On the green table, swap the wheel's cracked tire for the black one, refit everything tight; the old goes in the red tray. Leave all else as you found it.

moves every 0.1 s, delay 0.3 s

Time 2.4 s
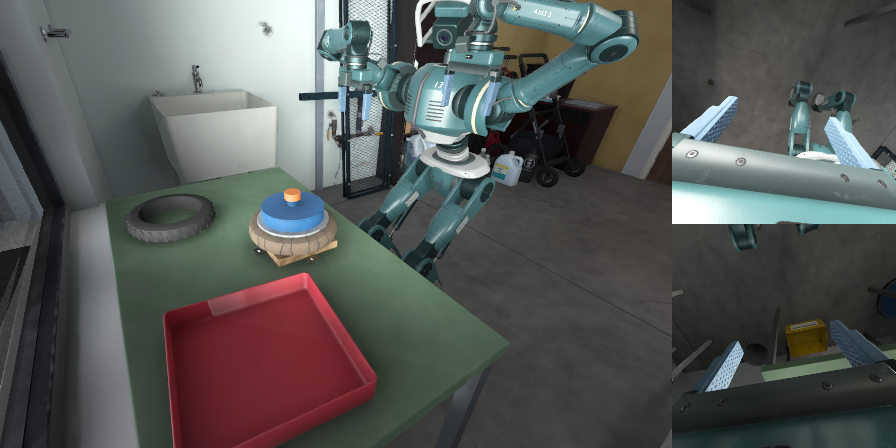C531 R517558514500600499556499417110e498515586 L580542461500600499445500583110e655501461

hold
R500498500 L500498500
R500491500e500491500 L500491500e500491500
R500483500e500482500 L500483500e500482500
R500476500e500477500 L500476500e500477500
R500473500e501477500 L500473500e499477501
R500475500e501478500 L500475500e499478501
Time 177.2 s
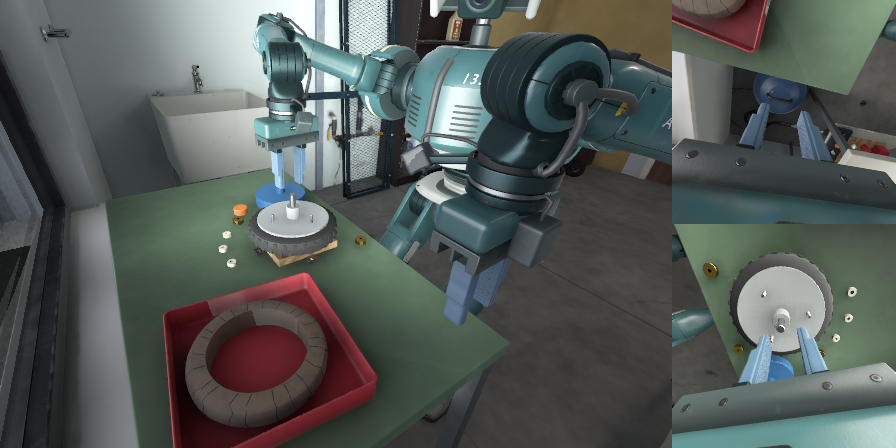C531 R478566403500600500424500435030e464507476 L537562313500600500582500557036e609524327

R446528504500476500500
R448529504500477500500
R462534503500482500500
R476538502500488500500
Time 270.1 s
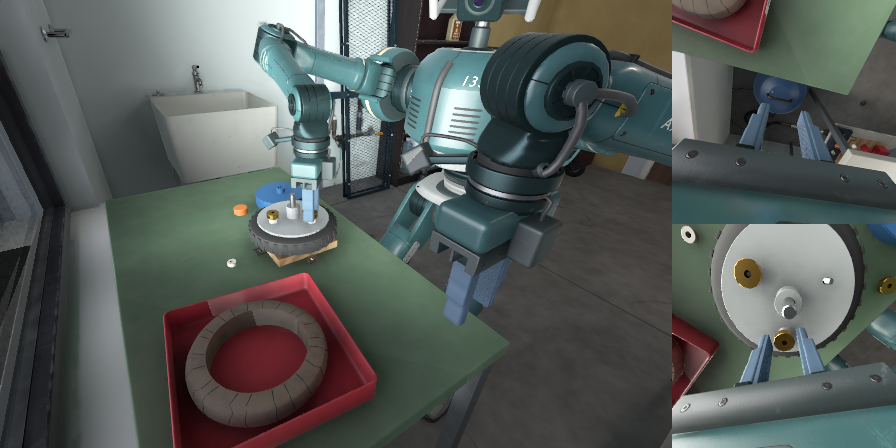C531 R491583397500600500496500600031e466513466 L537562313500600500582500557036e609525327

R500500500500443500500
R500500500500443500500
R500500500500444499500
R500500500501444499500e499504500
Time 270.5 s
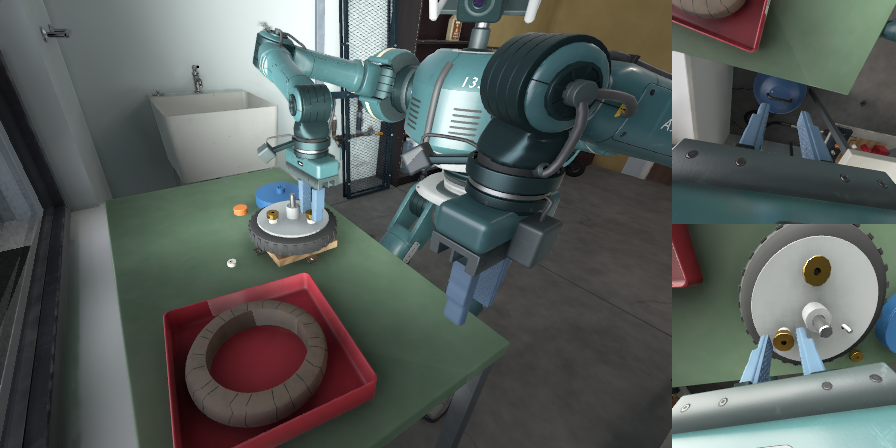C531 R491583397500600500423500564031e465516466 L537562313500600500582500557036e608525327

R500500500500443500500
R500500500500443500500
R500500500500444500500
R500500500500444500500
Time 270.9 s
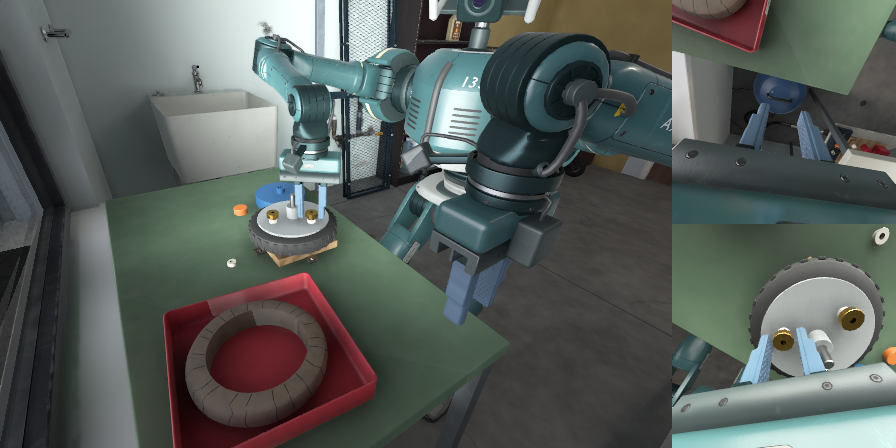C531 R491583397500600500401500486031e464518467 L537562313500600500582500557036e608525327

R500500500500444499500e499503501
R500501500501444499500
R500500500500443500500
R500500500500443500500
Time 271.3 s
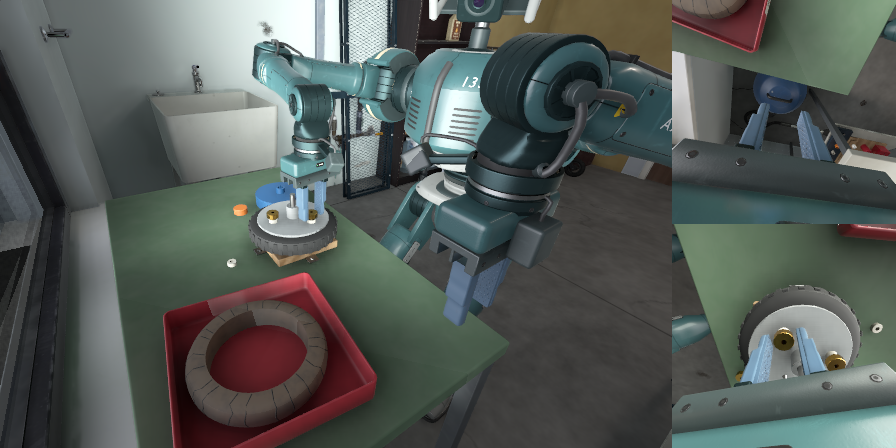C531 R491583397500600500444500417031e464521467 L537562313500600500582500557036e608525327

R500500500500443500500
R500501500500443500500
R500500500500443500500e500501500
R500499500501443500500
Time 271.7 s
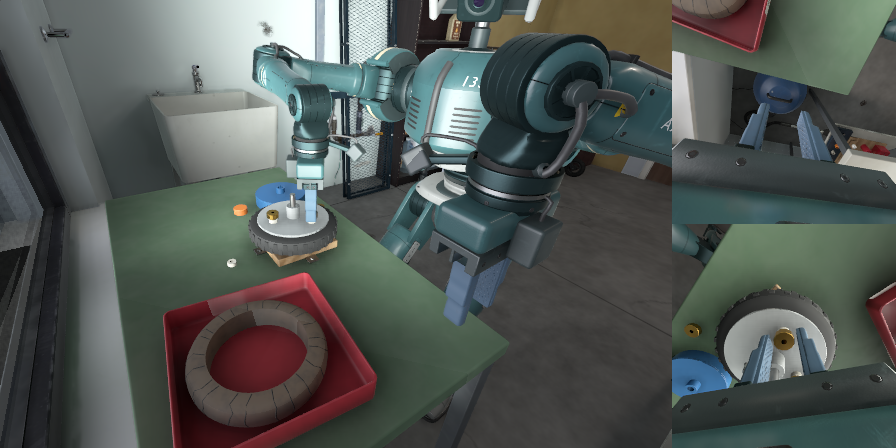C531 R491583397500600500524500403031e464523467 L537562313500600500582500557036e609525327

R501500500501443500500
R500500500500443499500
R500500500500443499500
R500500500500447500500
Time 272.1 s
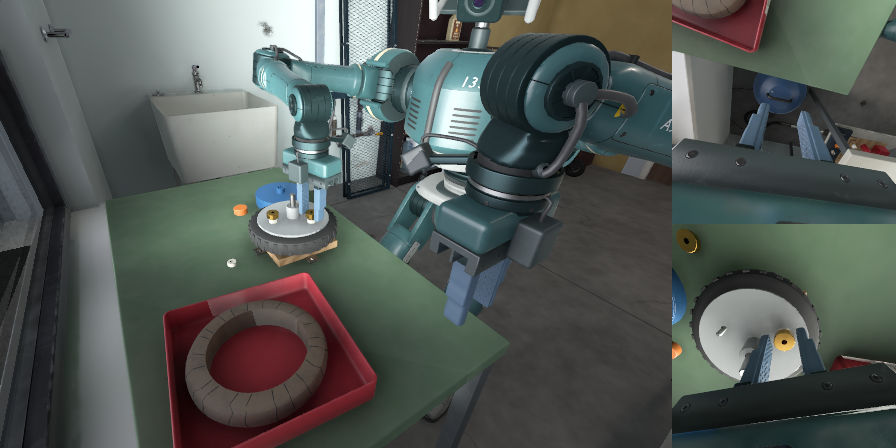C531 R491583397500600500588500453031e464524467 L537562313500600500582500557036e609525327

R500500500500467500500
hold
hold
R500500500500500500469
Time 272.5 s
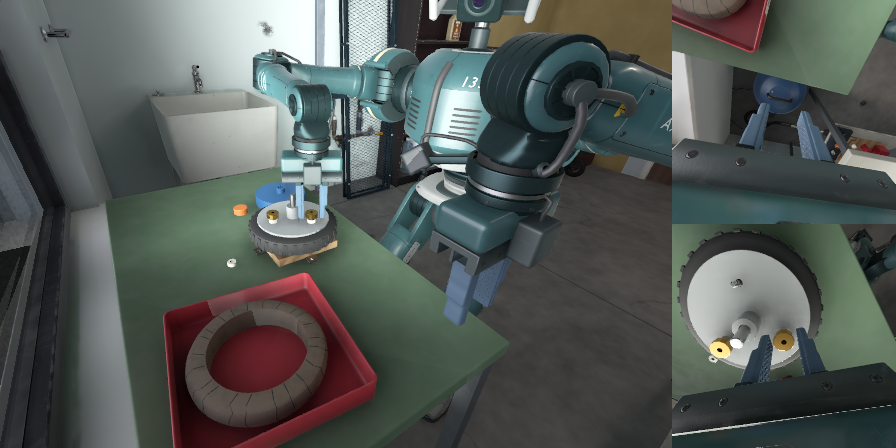C531 R491583397500600500598500521031e463526467 L537562313500600500582500557036e608525327

hold
hold
hold
hold
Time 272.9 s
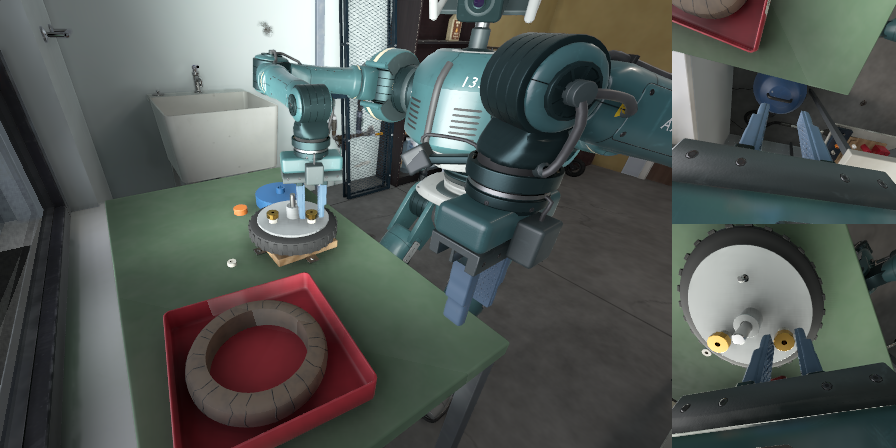C531 R491583397500600500597500522024e463526467 L537562313500600500582500557036e608525327

hold
R500500500500523500500e501494499
R500500500500547500500
R500500500500556501500
R500500500500556501500
R500500500500556501500
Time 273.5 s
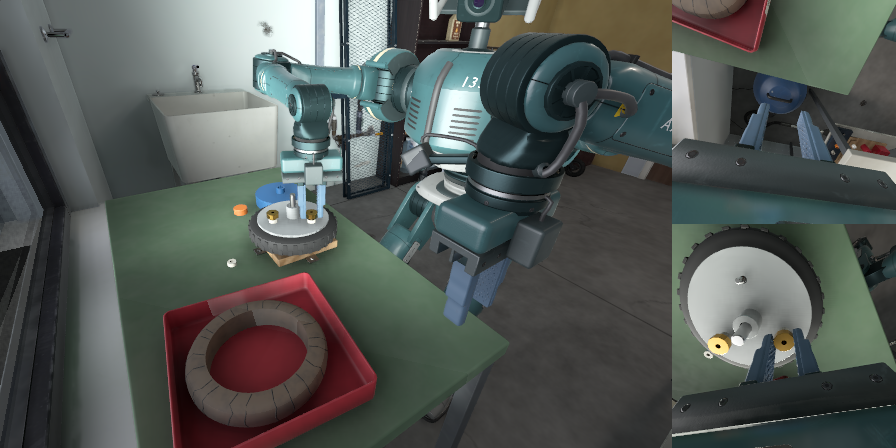C531 R491583397500600500600500500023e463524467 L537562313500600500582500557036e608525327

R500500500500557501500
R500500500500556501500e501494499
R500500500500556501500
R500500500500556501500
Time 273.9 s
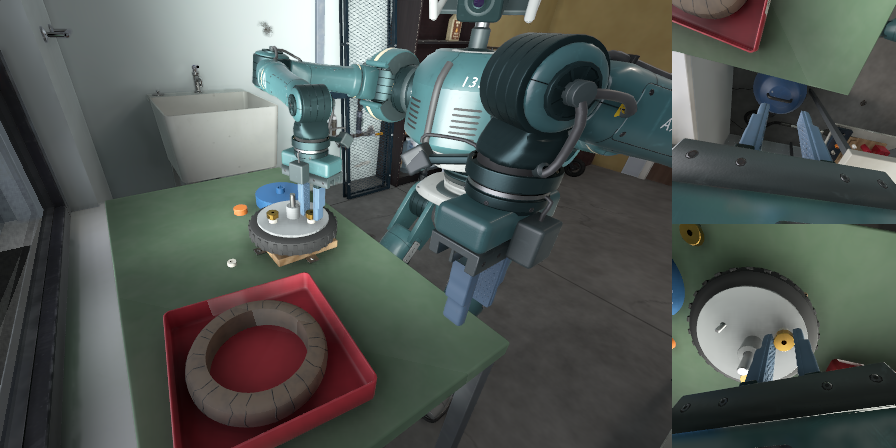C531 R491583397500600500567500426023e463524467 L537562313500600500582500557036e608525327

R500500500500557500500
R500500500500557500500e501494500
R500500500500557500500
R500500500500557500500
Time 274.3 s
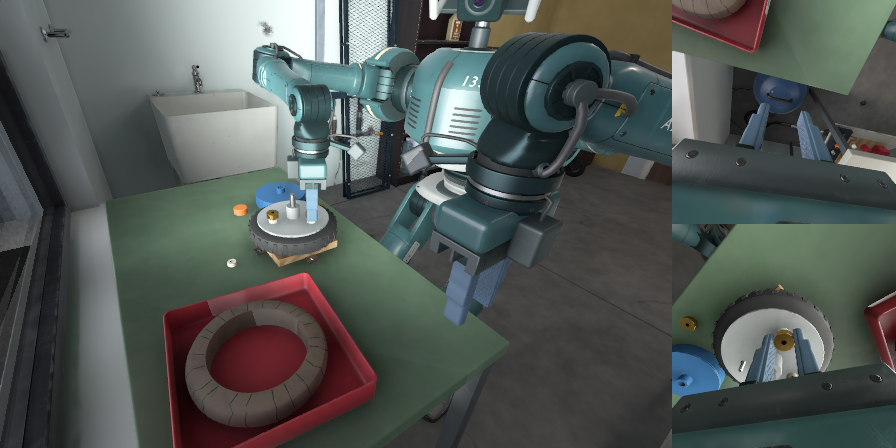C531 R491583397500600500490500400023e464522467 L537562313500600500582500557036e609525327

R500500500500557500500
R500500501500556500500e502492499
R500500501500557500500
R500500501500556501500
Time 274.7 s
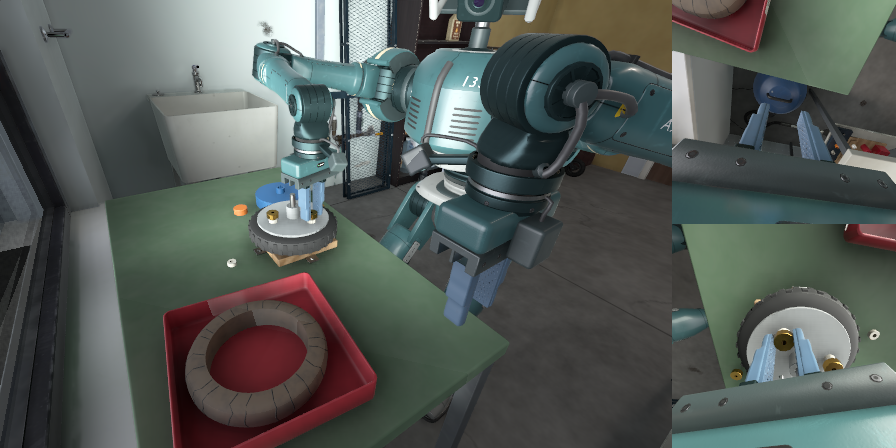C531 R491583397500600500420500441023e464520467 L537562313500600500582500557036e609525327

R499500500500557501500
R499500500500557501500
R499500500500557501500
R500500500500556501500e503491498
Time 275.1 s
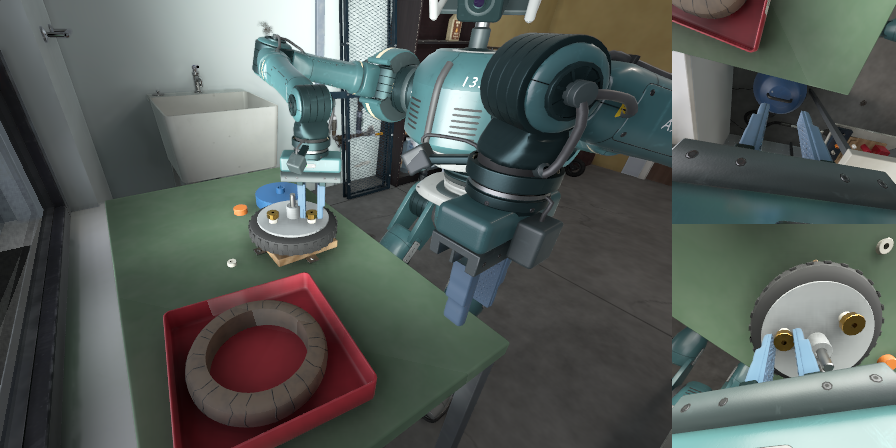C531 R491583397500600500402500520023e465517467 L537562313500600500582500557036e609525327

R500500500500556501500
R500500500501557501500
R500500500501557500500
R499500500500556500500
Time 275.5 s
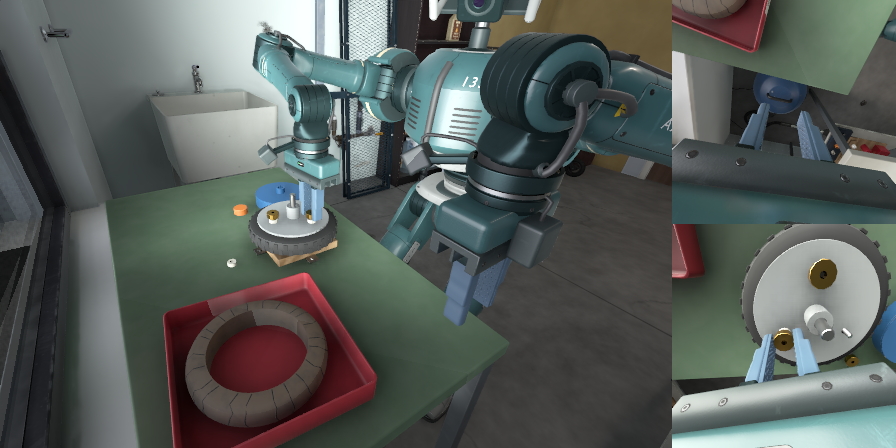C531 R491583397500600499449501586023e465514467 L537562313500600500582500557036e608525327

R499500500500556501500e504490497
R500500500500557501500
R500500500500553500510
R500500500500533500507
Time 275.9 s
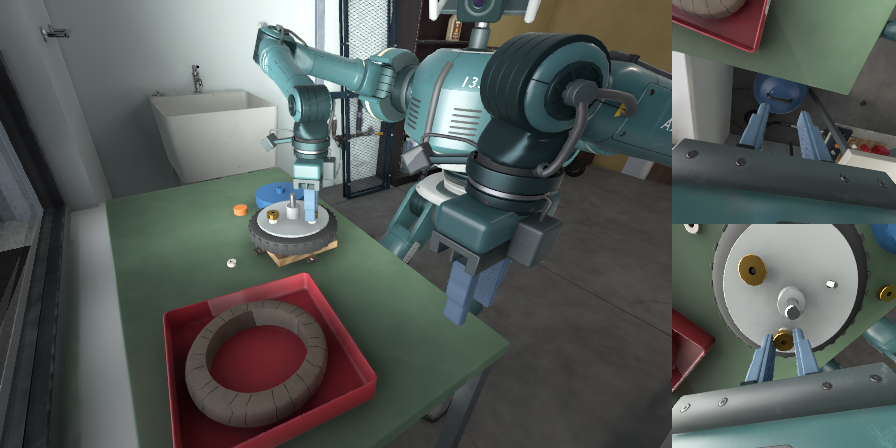C531 R491583397500600500530500596023e466511466 L537562313500600500582500557036e608525327

R500500500500512500500
hold
R500500500500496500500
R500500500500477500500
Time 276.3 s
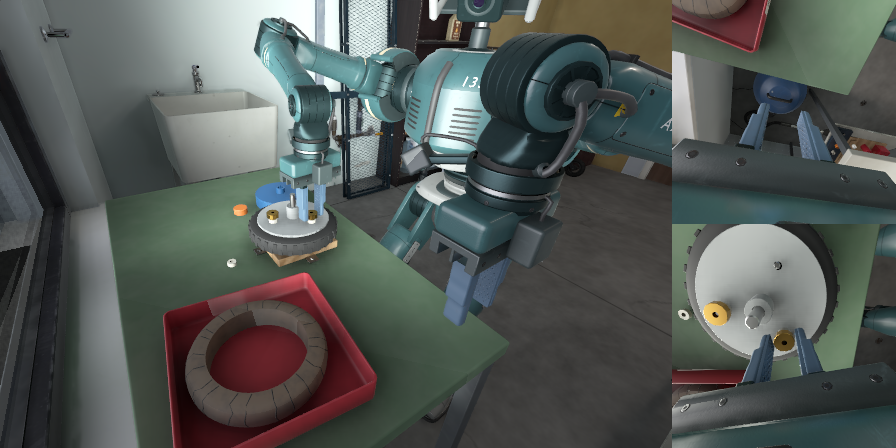C531 R491583397500600500579500561030e467509466 L537562313500600500582500557036e608525327

R500500500500456500500
R500500500500445500500
R500500500500444500500
R500500500500443499500e498505501
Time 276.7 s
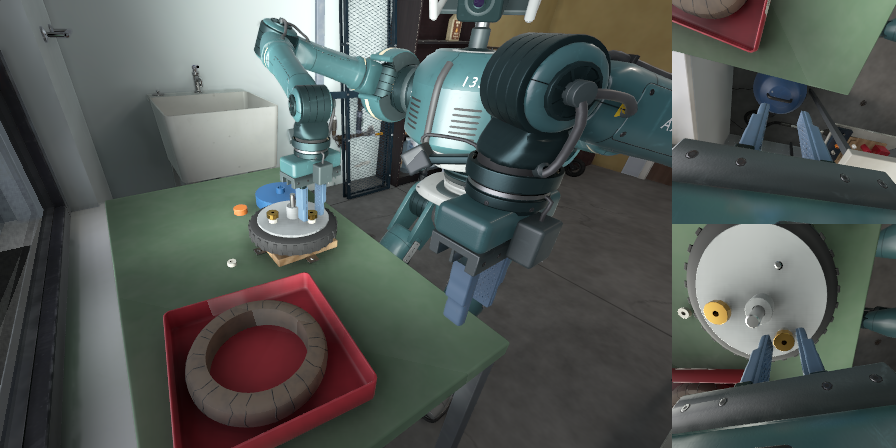C531 R491583397500600500563500577030e467511466 L537562313500600500582500557036e609525327

R500500500501443500500
R500500500500444500500
R500501500500443500500
R500501501500443500500
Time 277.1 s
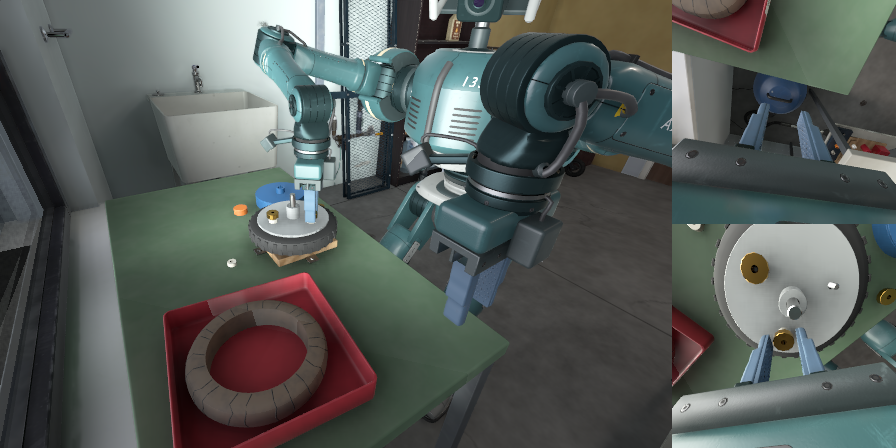C531 R491583397500600500486500599030e466513466 L537562313500600500582500557036e609525327

R500500500500444500500
R500500500500444499500
R500500500501444499500
R500500500500443500500e500503499
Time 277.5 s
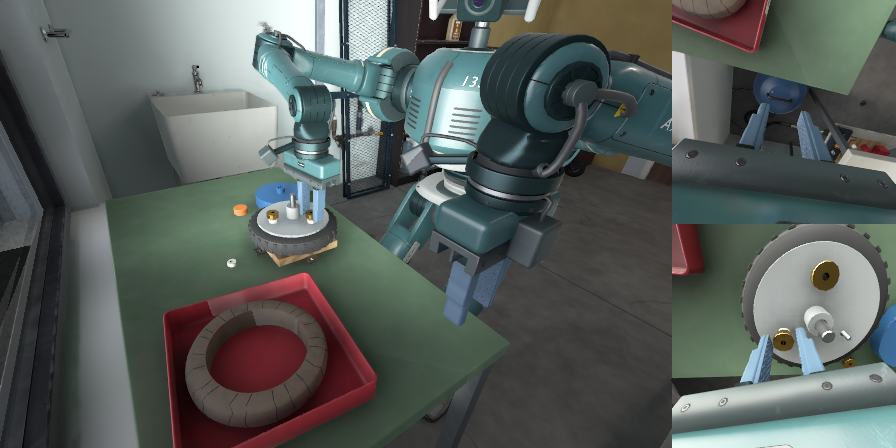C531 R491583397500600500417500556030e465517467 L537562313500600500582500557036e609525327

R500500499500443500500
R500500500500444500500
R500500500500443500500
R500500500500443499500
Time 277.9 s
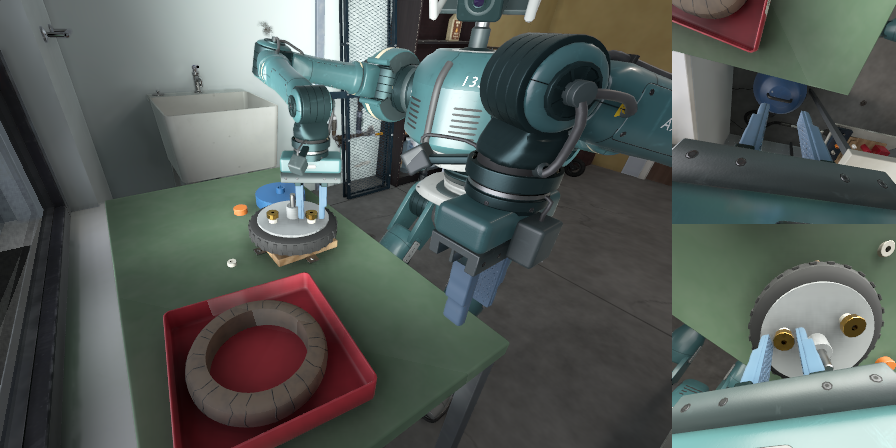C531 R491583397500600500403500476030e464519467 L537563313500600500582500557036e609525327

R500500500500443499500e499503501
R500500500500444500500
R500500500500443500500
R500500500501443500500
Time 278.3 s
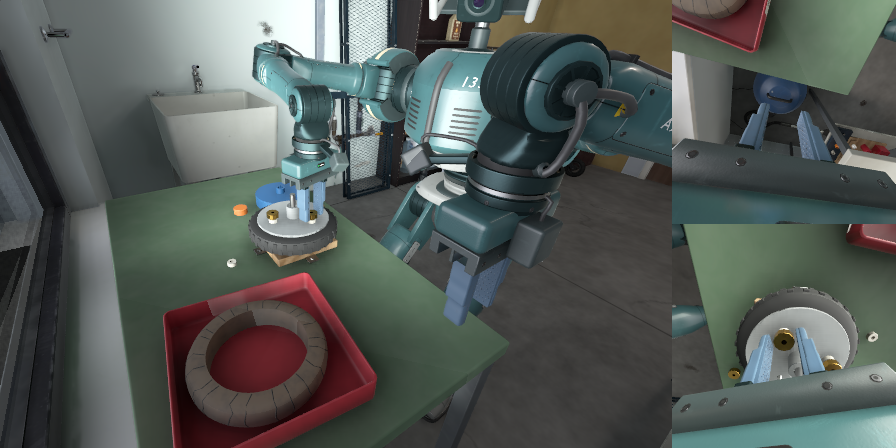C531 R491583397500600500453500412030e464522467 L537562313500600500582500557036e608525327

R500500500500444500500
R501500500500444500500
R500500500500443500500e500501500
R500500500501443500500
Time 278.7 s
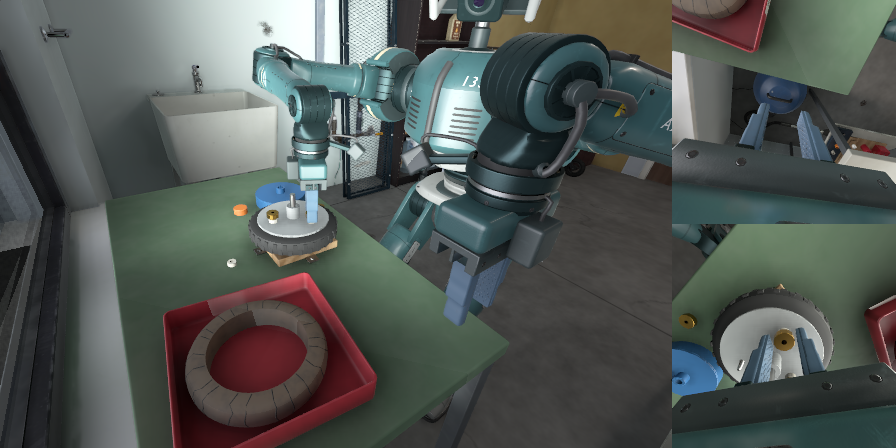C531 R491583397500600500534500406030e463524467 L537562313500600500582500557036e609525327

R500500500501443499500
R500500500500444499500
R500500500500448500500
R500500500500467500500
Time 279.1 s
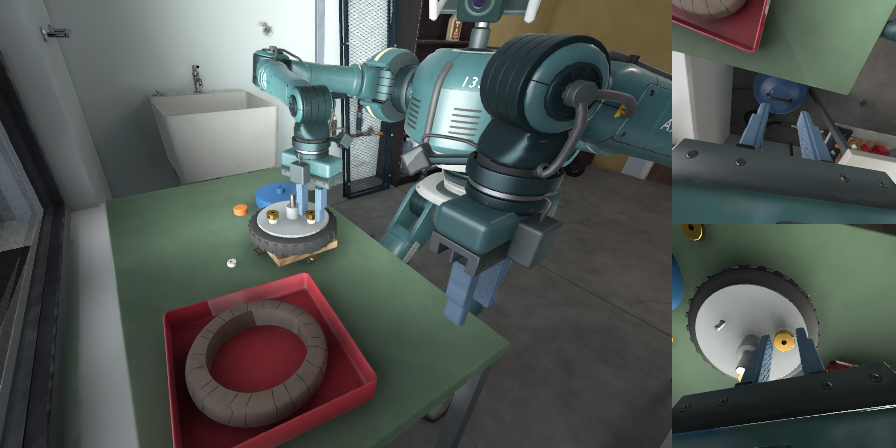C531 R491583397500600500593500463030e463525467 L537562313500600500582500557036e609525327

R500500500500487500500
hold
R500500500500500500470
hold
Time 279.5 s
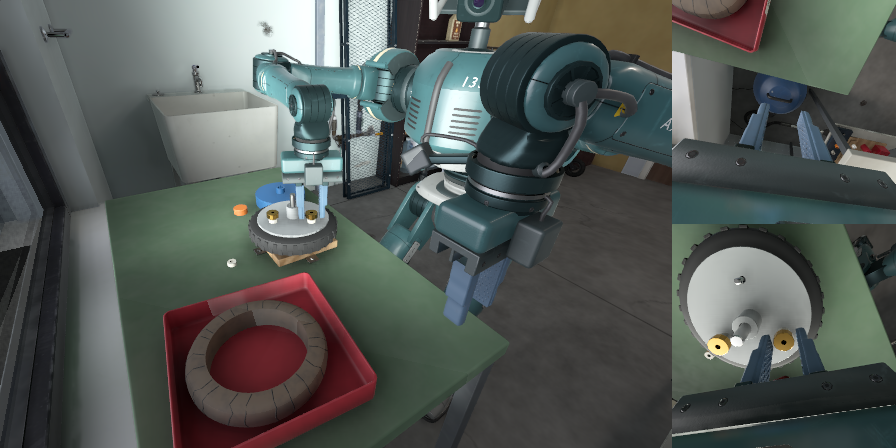C531 R491583397500600500598500522030e463526467 L537562313500600500582500557036e609525327

hold
hold
hold
hold
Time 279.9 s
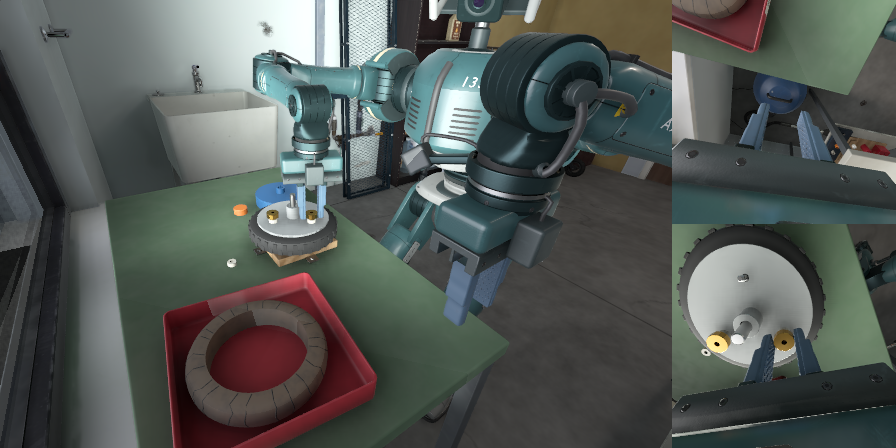C531 R491583397500600500597500522024e463526467 L537562313500600500582500557036e608525327

R500500500500523500500e500496501
R500500500500547500500
R500500500500556500500
R500500500500557501500
R500500500500557501500
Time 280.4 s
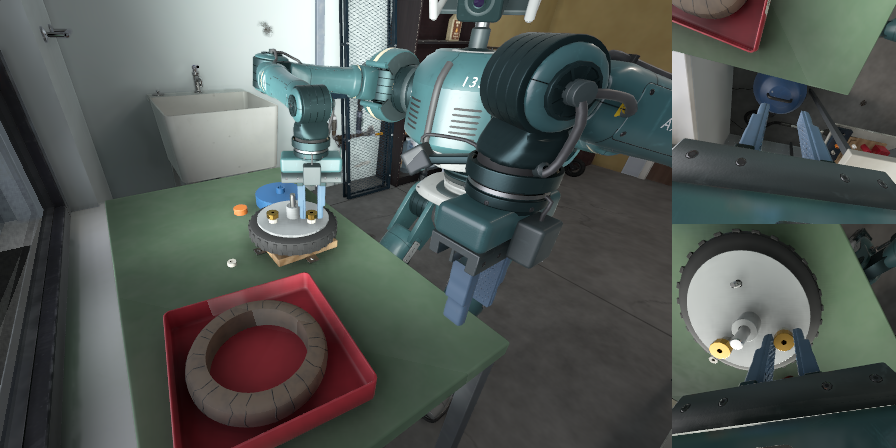C531 R491583397500600500599500490024e463525467 L537562313500600500582500557036e608525327

R500500500500556501500e501494499
R500500500500556501500
R500500500500557501500
R500500500500556501500
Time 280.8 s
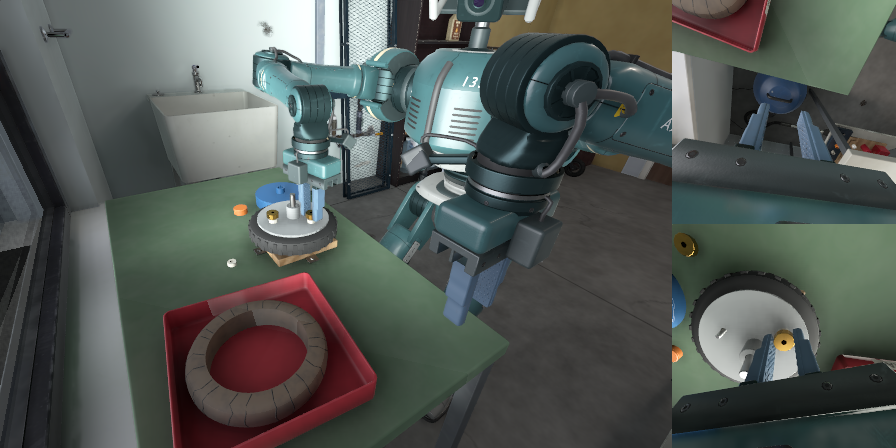C531 R491583397501600500559500419024e463524467 L537562313500600500582500557036e609525327

R500500500500556500500e501494500
R500500500500556500500
R500500500500556500500
R500500501500557500500
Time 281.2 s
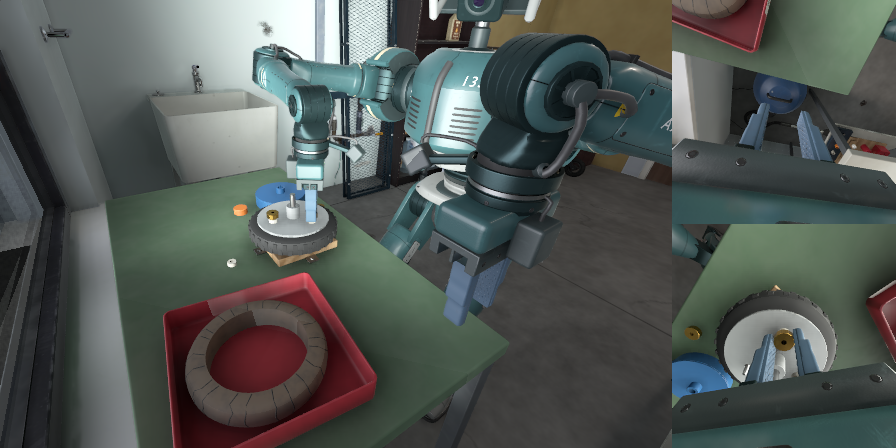C531 R491583397500600500480500402024e464522467 L537563313500600500582500557036e609525327

R500500501500557500500
R500500500500557501500e502491499
R499500500500556501500
R499500500500556501500
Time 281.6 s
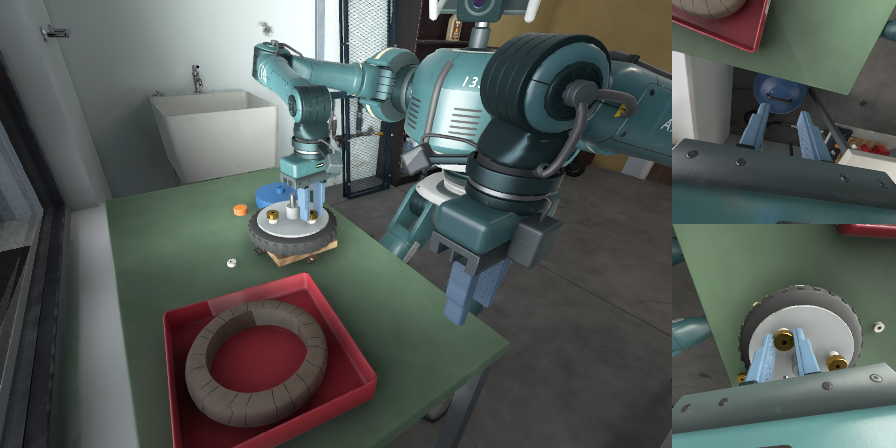C531 R491583397500600500414500449024e464521467 L537562313500600500582500557036e609525327

R499500500500557501500
R499500500500557501500
R500500500500556501500
R500500500500557501500e503490498
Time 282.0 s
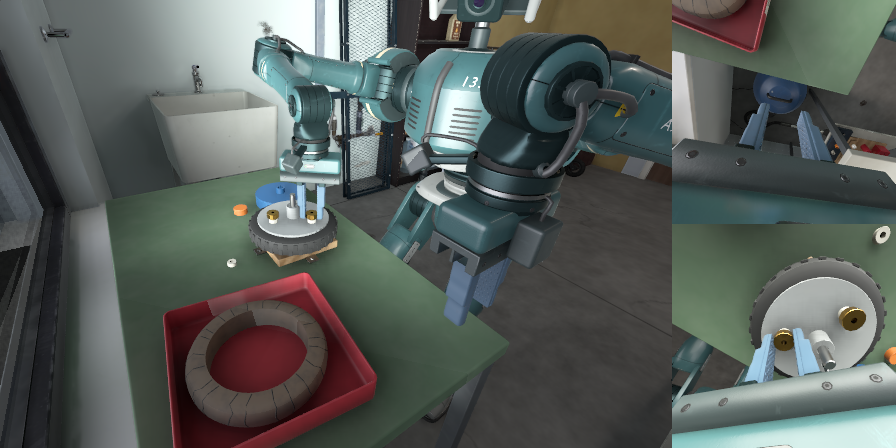C531 R491583397500600500404501529024e465518467 L537562313500600500582500557036e609525327

R500500500501557501500
R500500500501557501500
R500500501500556501500
R500500501501556500500
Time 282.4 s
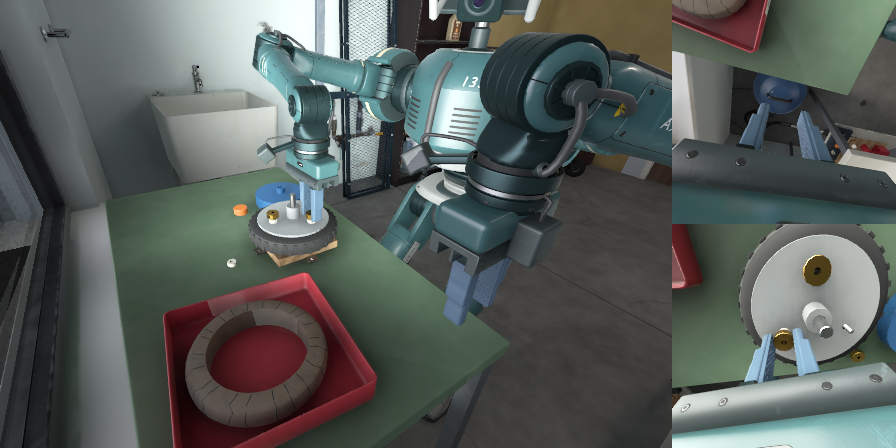C531 R491583397500600499457501590024e465515466 L537562313500600500582500557036e608525327

R500500501501553500500
R500500502500535500500
R500500502500515500500
hold
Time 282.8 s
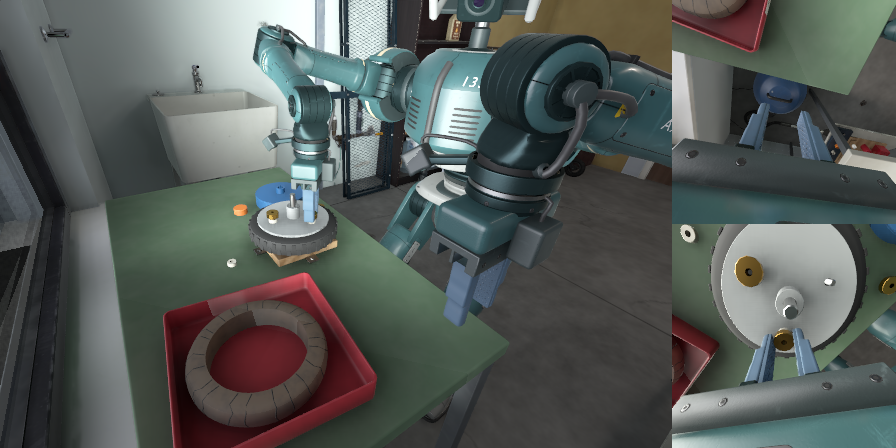C531 R491583397500600500534500594024e466512466 L537562313500600500582500557036e609525327

hold
R500500500501511500500e502495498
R500500500501521500500
R500500500500516500500
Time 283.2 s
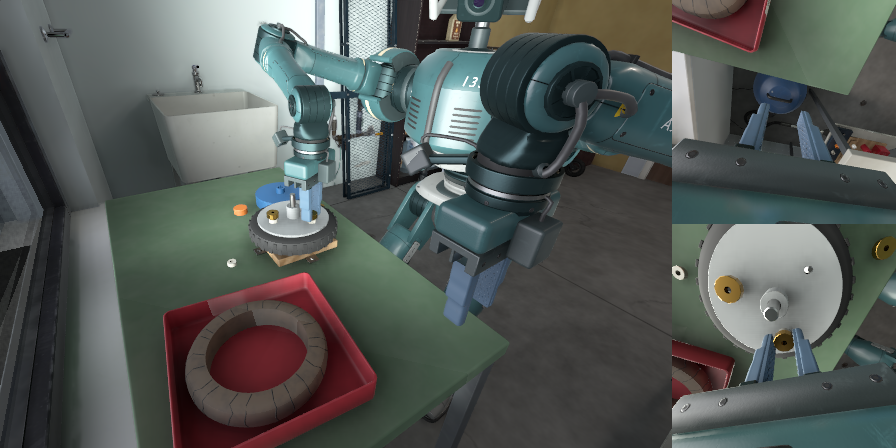C531 R491583397500600499547501588023e466512466 L537562313500600500582500557036e609525327

R500500501500506500500
hold
hold
R500500501500512500500
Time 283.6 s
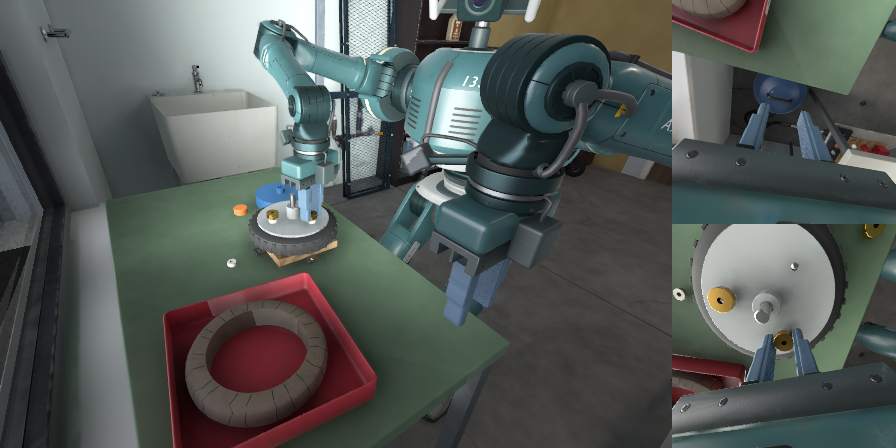C531 R491583397500600500563500577022e467510466 L537563313500600500582500557036e609525327

R500500501500522500500
R501500501500518500500
hold
hold
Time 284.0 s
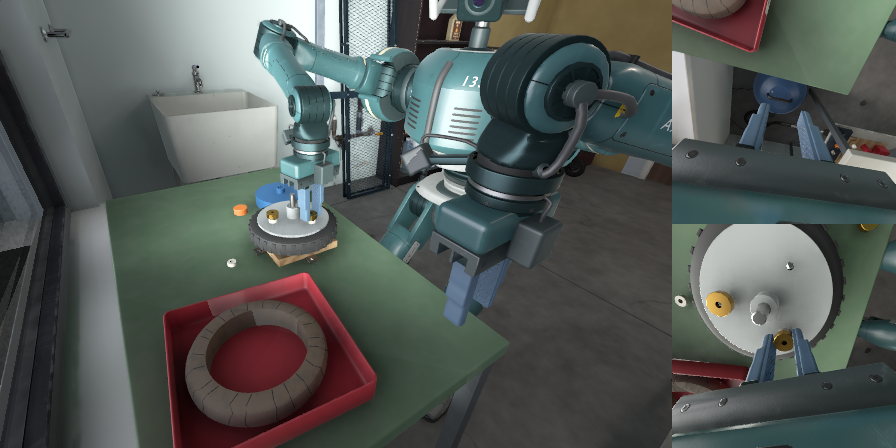C531 R491583397500600500574500568022e467510466 L537562313500600500582500557036e609525327

R501500501501503500514
hold
R500500500
hold
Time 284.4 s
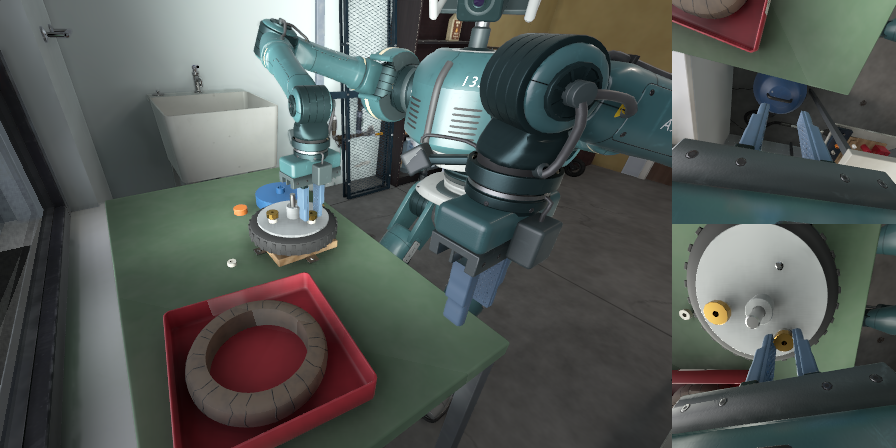C531 R491583397500600500578500563027e467510466 L537562313500600500582500557036e609525327

hold
hold
R500492500
R499482500500499500496
R496471498499495500500
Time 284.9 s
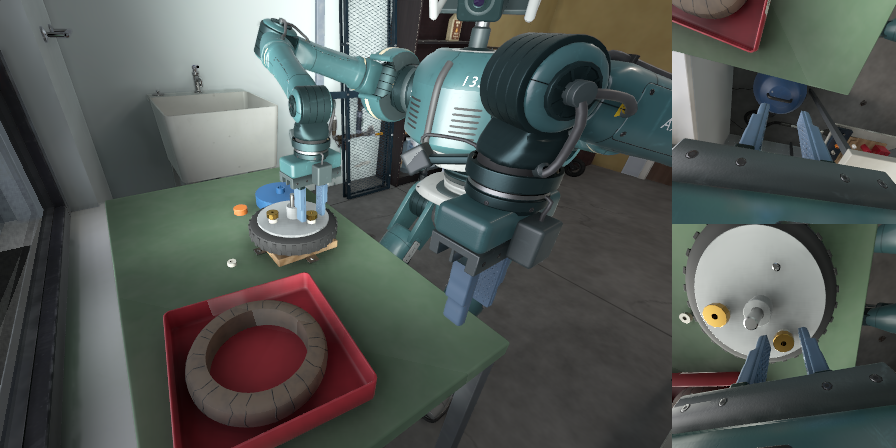C531 R491583397500600500579500562036e467510465 L537562313500600500582500557036e609525327

R489467495500489500496
R475477489500474500500
R462493483500460500497
R454508480500452500500e493534489
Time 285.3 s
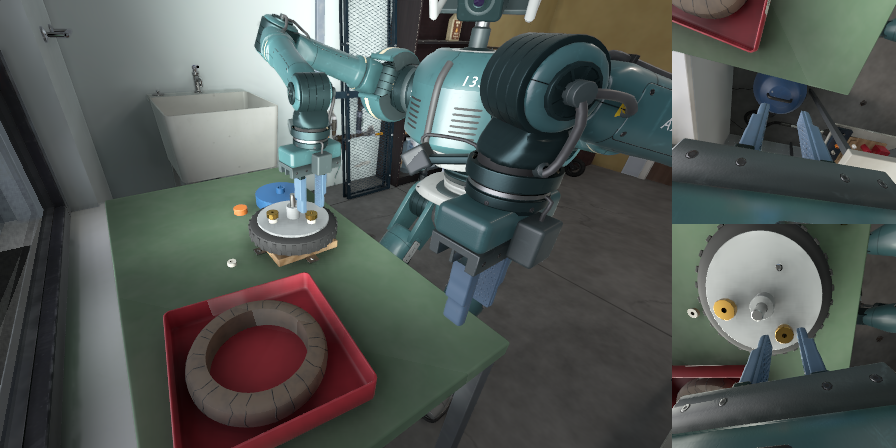C531 R490574397500600500575500566030e468506467 L537562313500600500582500557036e609525327

R453517479501450500500e495540485
R453522480501451500500e500533482
R454523480500451500500
R460528483499458500500
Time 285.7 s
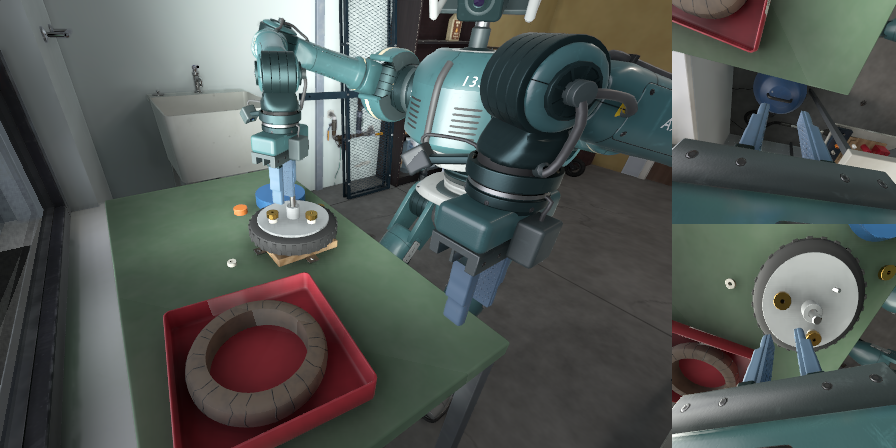C531 R474572389500600500526500597027e466517463 L537562313500600500582500557036e609525327

R470538487499468501500
R482538492500481501500
R493530496500491501500
R499518499
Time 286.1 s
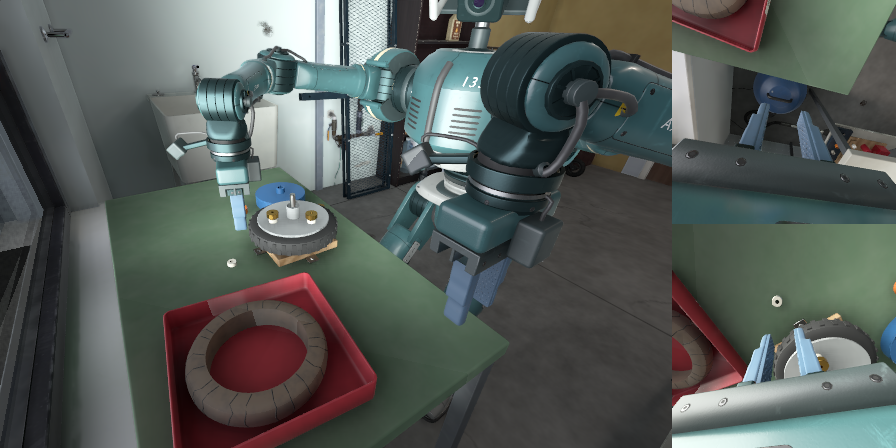C531 R456583381501600500463500593027e469527454 L537562313500600500582500557036e609525327

R500508500
hold
hold
R500506500
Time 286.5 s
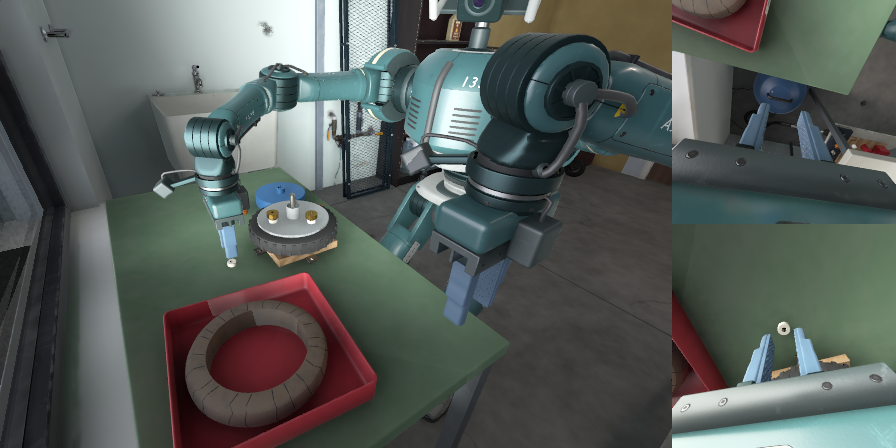C531 R453594380500600500451500587027e469532453 L537562313500600500582500557036e609525327

R500512500
R500516500
R500514499
R500509500
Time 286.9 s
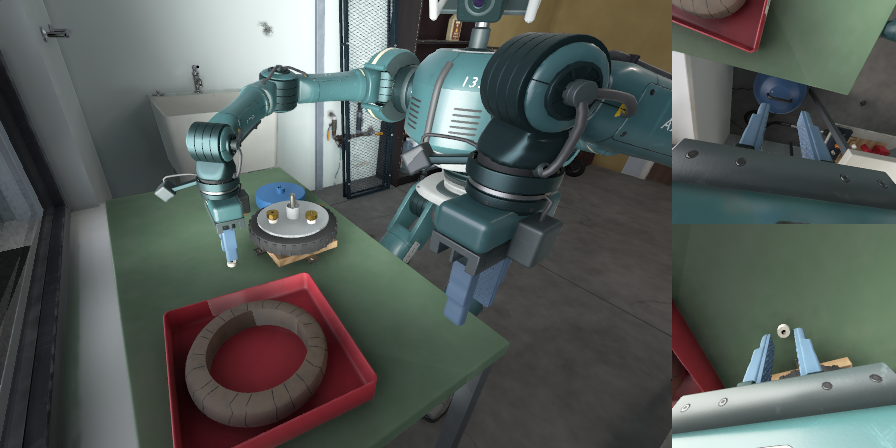C531 R453597380500600500452500587027e469533453 L537562313500600500582500557036e609525327

hold
hold
R501500500500500500496
hold
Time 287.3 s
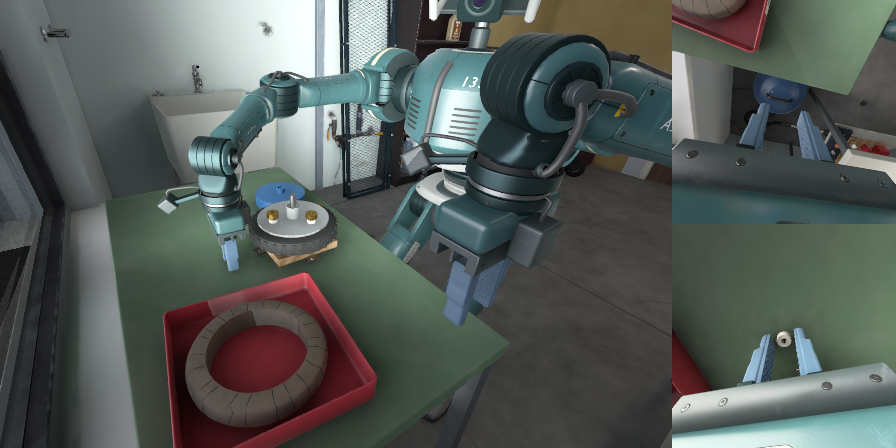C531 R453601380500600500452500587027e470535452 L537562313500600500582500557036e608525327

R500500500500500500496
hold
R500500500500500500496
hold
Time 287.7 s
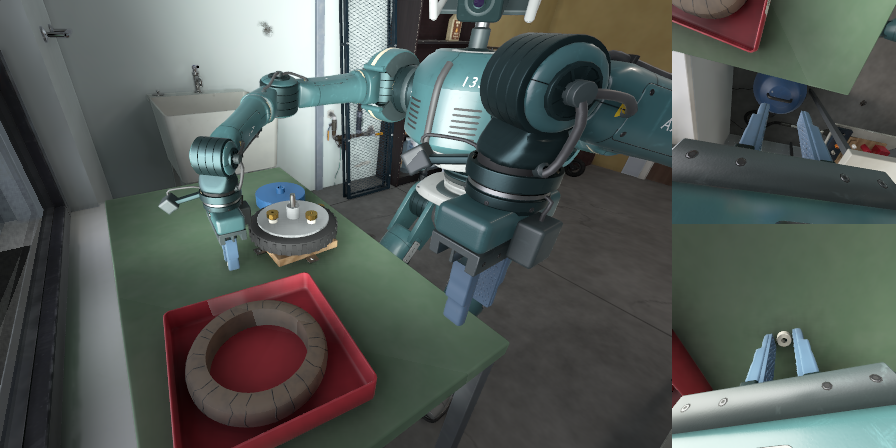C531 R453601380500600500452500587019e470535452 L537562313500600500582500557036e608525327

R500500500500500500496
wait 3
R500492500
R500481500
R501466500500499500500
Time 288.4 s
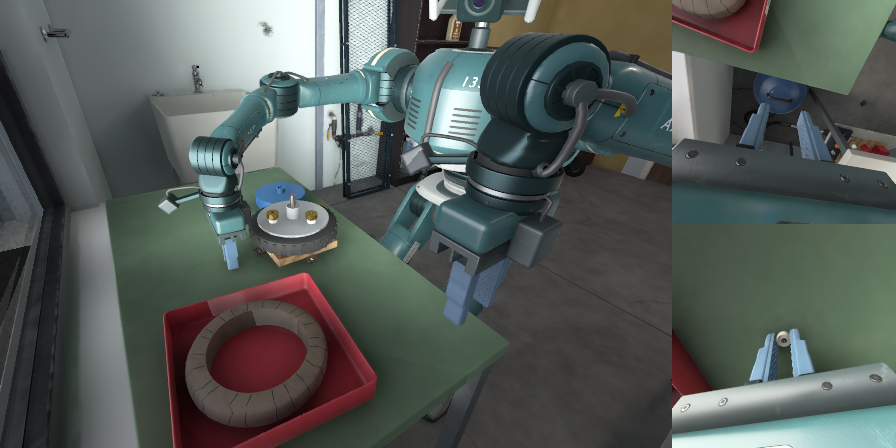C531 R453601380500600500452500587016e470535452 L537562313500600500582500557036e609525327

R503455504500495500500
R512454515500482500500
R523462527500469499500
R531469536500457499500
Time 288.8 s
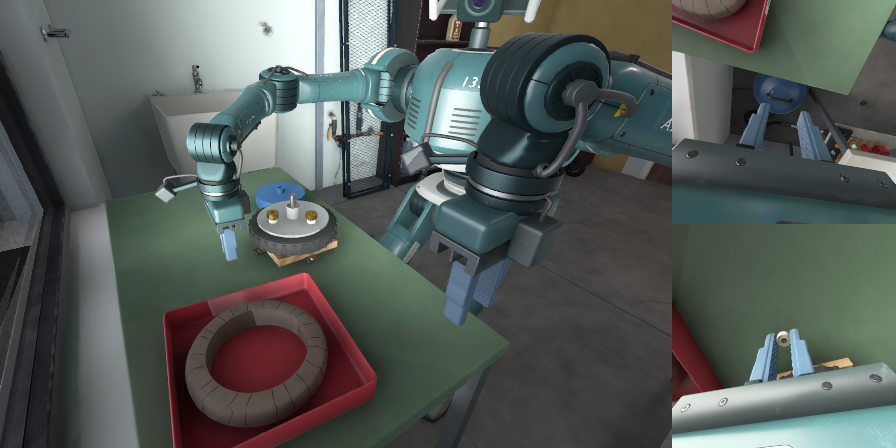C531 R453591380500600500450500587016e469528454 L537562313500600500582500557036e608525327

R536474541501450499500
R538479544501447499500
R538485544501447499500e493493539
R534495539501453499500e495498533
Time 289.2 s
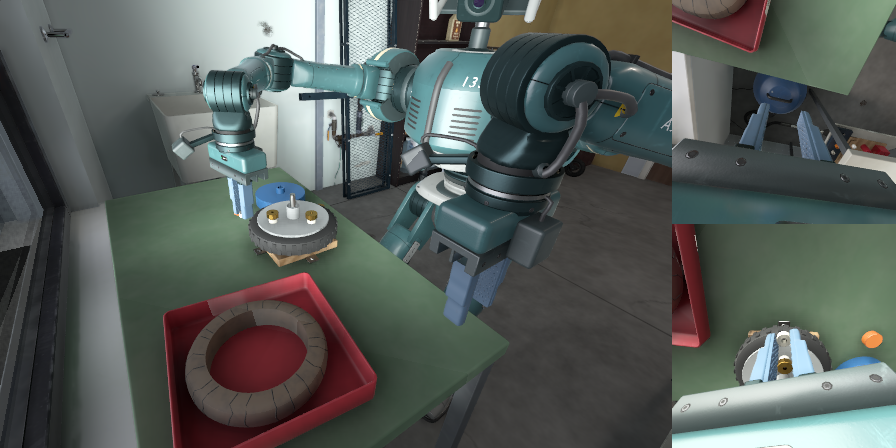C531 R463575392499600499415500552016e463521470 L537562313500600500582500557036e608525327

R528504532501462499500e497502524
R517512519501477499500
R507516508501489499500
R502511502
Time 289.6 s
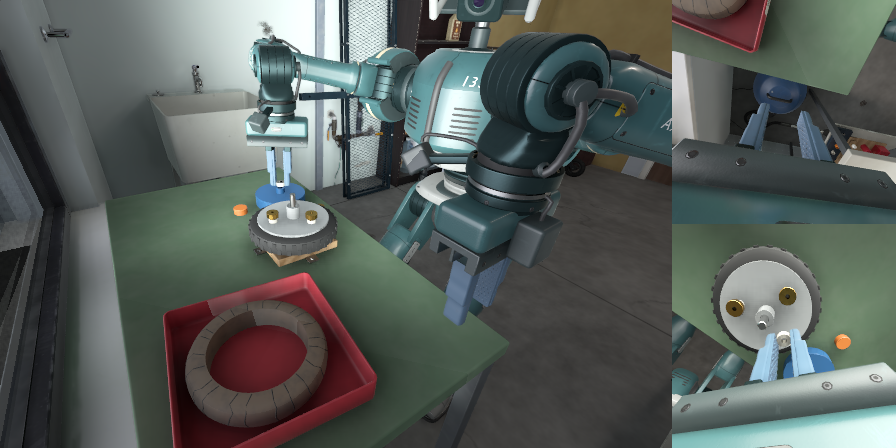C531 R478570410499600499401499483016e460520484 L537562313500600500582500557036e609525327

R501505501
hold
R500500500
R500501500
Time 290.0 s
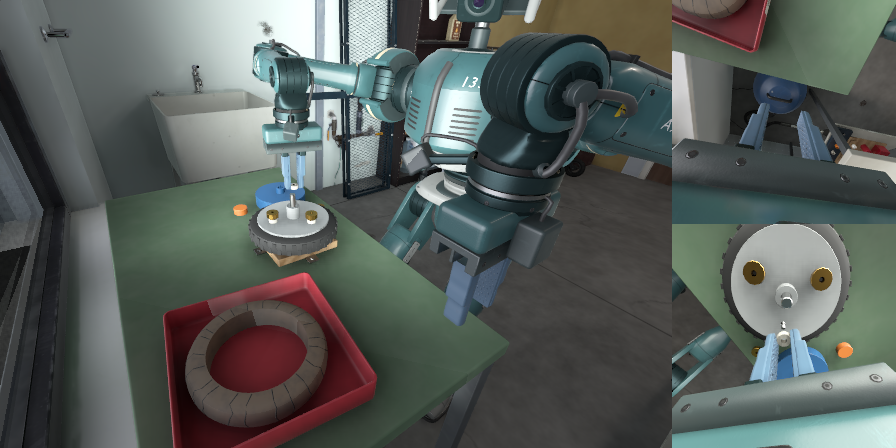C531 R481575413500600500405500468016e460522485 L537562313500600500582500557036e608525327

R500508500
R500515500
R500518500
R500517500
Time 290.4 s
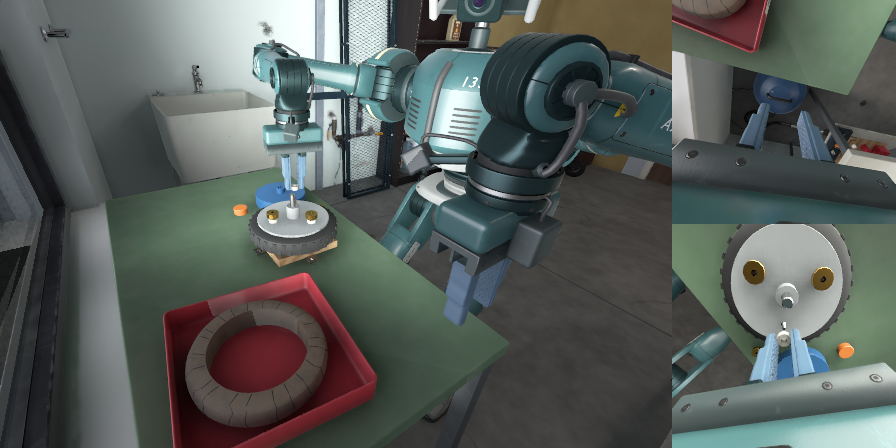C531 R481576414500600500405500468016e460522485 L537562313500600500582500557036e608525327

R500516500
R500514500
R501509501
hold
